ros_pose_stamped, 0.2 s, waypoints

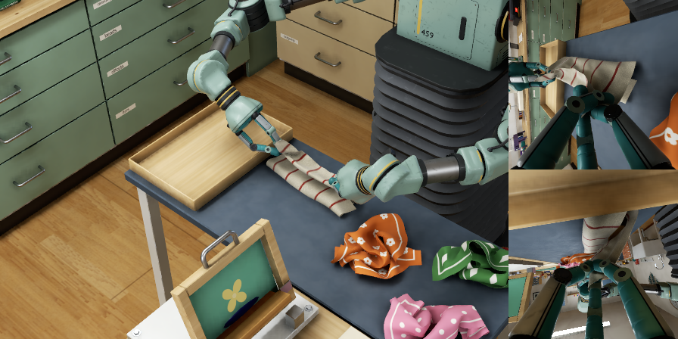R 556 -152 83, -10 82 -57, -78 29 55, 0, tips 0 -6 148, 7 2 149, -6 8 150. L 565 40 86, -26 -70 -67, -57 67 -48, 32, tips 0 -19 134, -4 22 134, 30 0 127. Base. Camera 1636 852 1324, -53 -53 -66, -68 74 -5
right_pose: {position: {x: 0.5562, y: -0.1519, z: 0.0825}, orientation: {x: -0.408, y: 0.786, z: 0.435, w: 0.160}}
right_gripper: {position: 0.0000}
right_thumb: {thumb_x: 0.0000, thumb_y: -0.0056, thumb_z: 0.1482}
right_index: {index_x: 0.0067, index_y: 0.0021, index_z: 0.1487}
right_middle: {middle_x: -0.0056, middle_y: 0.0077, middle_z: 0.1498}
left_pose: {position: {x: 0.5652, y: 0.0402, z: 0.0861}, orientation: {x: 0.235, y: -0.882, z: 0.334, w: 0.236}}
left_gripper: {position: 0.0315}
left_thumb: {thumb_x: 0.0000, thumb_y: -0.0190, thumb_z: 0.1340}
left_index: {index_x: -0.0039, index_y: 0.0220, index_z: 0.1337}
left_middle: {middle_x: 0.0299, middle_y: -0.0004, middle_z: 0.1269}
base: {forward: 0.0000, left: 0.0000, turn_left: 0.000}

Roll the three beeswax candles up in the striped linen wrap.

right_pose: {position: {x: 0.5380, y: -0.1519, z: 0.0832}, orientation: {x: -0.409, y: 0.786, z: 0.436, w: 0.161}}
right_gripper: {position: 0.0237}
right_thumb: {thumb_x: 0.0000, thumb_y: 0.0147, thumb_z: 0.1364}
right_index: {index_x: -0.0193, index_y: -0.0106, index_z: 0.1298}
right_middle: {middle_x: 0.0196, middle_y: -0.0117, middle_z: 0.1296}
left_pose: {position: {x: 0.5462, y: 0.0407, z: 0.0869}, orientation: {x: 0.234, y: -0.882, z: 0.334, w: 0.236}}
left_gripper: {position: 0.0470}
left_thumb: {thumb_x: 0.0000, thumb_y: -0.0259, thumb_z: 0.1274}
left_index: {index_x: -0.0301, index_y: 0.0175, index_z: 0.1148}
left_middle: {middle_x: 0.0297, middle_y: 0.0175, middle_z: 0.1189}
base: {forward: 0.0116, left: 0.0000, turn_left: 0.000}
